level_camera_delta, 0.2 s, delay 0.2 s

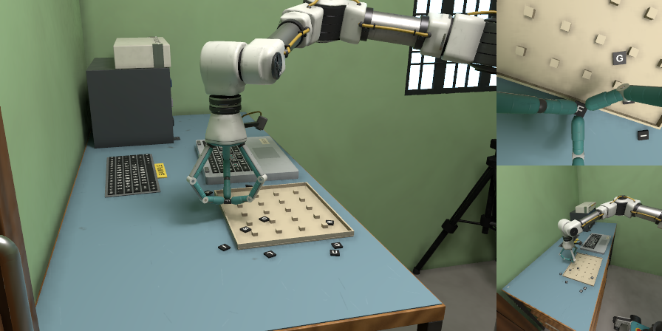R -43 397 874, 0 100 0, 5 0 -100, 13, tips 0 -9 166, 13 7 168, -13 6 168. Base. Camera 415, 0 33 95, 100 0 0

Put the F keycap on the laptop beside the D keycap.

R501496589500598500487t500502499i493497497m507498497 B500500500
